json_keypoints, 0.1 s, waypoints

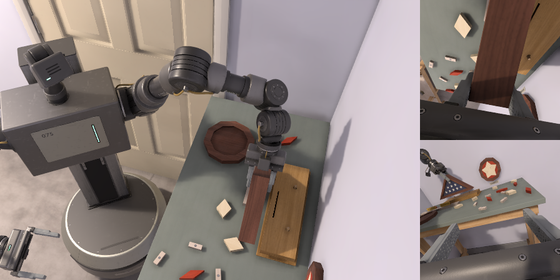R 471 -138 103, 46 88 -7, 88 -47 -11, 110. L 507 509 196, 38 -27 -89, 57 82 -1, 52. Base. Camera 1008 168 1232, -55 20 -81, 34 94 0
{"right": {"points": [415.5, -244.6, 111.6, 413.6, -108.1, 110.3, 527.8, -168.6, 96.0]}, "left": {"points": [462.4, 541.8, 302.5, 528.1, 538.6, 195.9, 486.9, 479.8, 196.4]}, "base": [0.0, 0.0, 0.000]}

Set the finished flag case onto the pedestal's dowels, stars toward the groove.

{"right": {"points": [414.5, -245.2, 111.2, 412.7, -108.8, 110.0, 526.8, -169.3, 95.7]}, "left": {"points": [492.0, 612.9, 302.2, 555.5, 608.2, 195.9, 521.3, 556.8, 195.6]}}
